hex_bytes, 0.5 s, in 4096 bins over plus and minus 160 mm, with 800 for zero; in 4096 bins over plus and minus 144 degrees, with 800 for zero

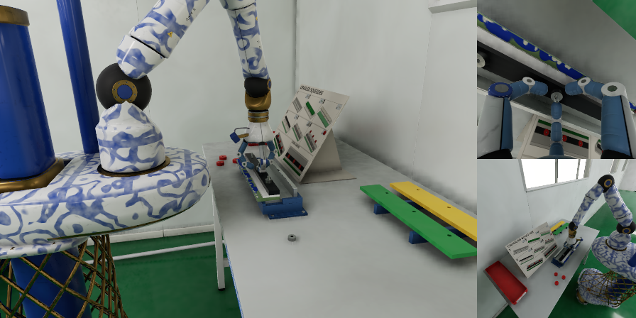R 49 343 963, 0 100 0, -17 0 99, 30, tips 0 -23 132, 20 11 133, -20 12 132. Base. Camera 406, -1 30 95, 100 4 0

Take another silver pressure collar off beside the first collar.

7FF8017E6800800800E578008637FA7A57CD7FF8627CE7FF800800800
